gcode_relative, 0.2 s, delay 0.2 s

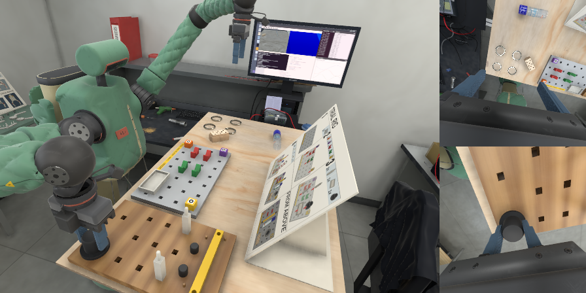R 489 -607 1125, 0 0 -100, 100 -6 0, 40. L 632 111 1401, 0 0 -100, 0 -100 0, 110. Base. Camera 817 -861 1581, -20 83 -52, 96 27 6

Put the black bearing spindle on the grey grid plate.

T1 G91 G1 X1.0 Y1.2 Z18.4 A0.0 B0.0 C0.0 S29.1
T2 G91 G1 X0.3 Y-0.7 Z-0.1
